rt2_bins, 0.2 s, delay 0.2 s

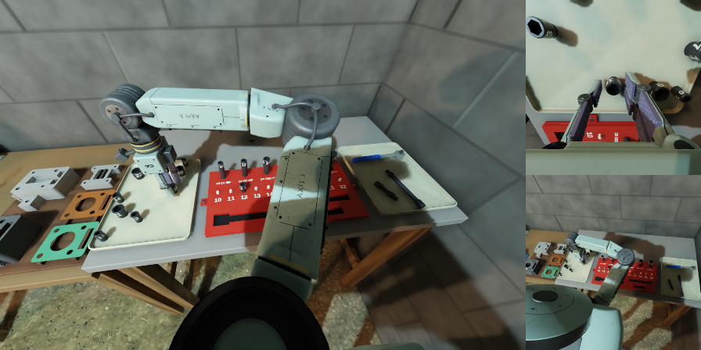R 631 198 36, 0 0 -100, 100 -2 0, 37. Base. Camera 235 -13 461, 68 -11 -73, -16 -99 0

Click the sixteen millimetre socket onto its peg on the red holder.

0 128 128 128 128 128 128 255 128 128 128
